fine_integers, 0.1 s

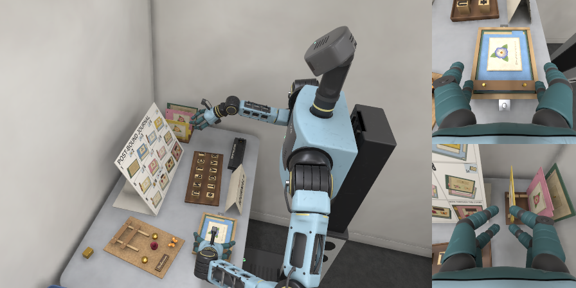R 511 -395 157, 77 -4 -64, -1 -100 6, 16, tips 19 -16 131, 19 16 131, -19 16 131, -19 -16 131. L 297 166 46, -1 -76 -65, -100 1 0, 112, tips 19 71 128, 19 -72 128, -19 -64 130, -19 65 129. Base. Camera 254 830 1083, 9 -76 -64, -98 -19 9
51142,-39544,15689,27971,305,13025,1587,1861,-1583,13121,1857,1624,13076,-1857,1627,13146,-1857,-1557,13142,29668,16628,4588,16971,-17154,7862,11170,1856,7149,12825,1857,-7162,12792,-1857,-6383,13041,-1857,6460,12936,0,0,0

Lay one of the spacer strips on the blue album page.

51136,-39537,15701,27975,301,13031,1589,1861,-1583,13124,1857,1617,13061,-1857,1621,13150,-1857,-1555,13147,29548,16712,4348,16971,-17164,7869,11170,1856,7148,12826,1857,-7164,12788,-1857,-5978,13166,-1857,6056,13065,-7,9,-1
